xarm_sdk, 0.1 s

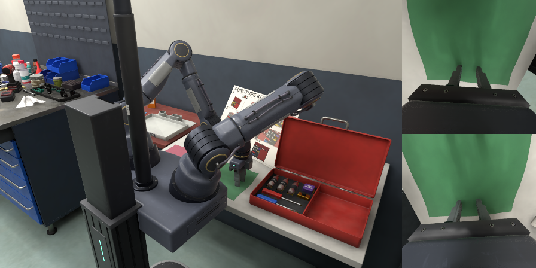R 346 -139 13, 0 0 -100, 100 9 0, 35. L 333 3 13, 0 0 -100, -100 -9 0, 34. Base. Camera -520 -688 741, 67 59 -45, 65 -76 -2
right.set_servo_cartesian([346.0, -139.4, 13.4, -179.9, 0.2, 95.3])
right.set_gripper_position(268)
left.set_servo_cartesian([333.0, 3.5, 13.3, -180.0, -0.2, -84.8])
left.set_gripper_position(263)
base.move(0.0, 0.0, 0.0)

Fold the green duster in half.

right.set_servo_cartesian([345.9, -139.5, 11.8, -179.9, 0.1, 95.2])
right.set_gripper_position(191)
left.set_servo_cartesian([332.9, 3.4, 10.8, -180.1, -0.2, -84.7])
left.set_gripper_position(185)
base.move(0.1, 0.0, 0.0)
